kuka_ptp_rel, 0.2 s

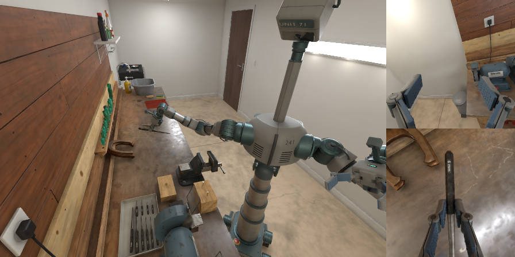R joints -50 37 100 88 -134 90 11, -80 -847 157, 7 -50 -87, -99 -15 1, 16. L joints 67 51 -18 134 -113 72 12, 452 161 509, 80 -58 -15, -59 -72 -37, 96. Torso joints 436. Base. Camera 882 -81 871, -79 -34 -51, -40 92 1

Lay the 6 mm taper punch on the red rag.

R: PTP_REL {A1 0.00, A2 0.01, A3 0.03, A4 -0.17, A5 0.03, A6 -0.08, A7 -0.11}
R: GRIP(0.0)
L: PTP_REL {A1 0.12, A2 -0.04, A3 -0.04, A4 0.11, A5 -0.03, A6 0.12, A7 0.14}
SET_base({forward -1.2, left -1.2, turn_left -0.02})
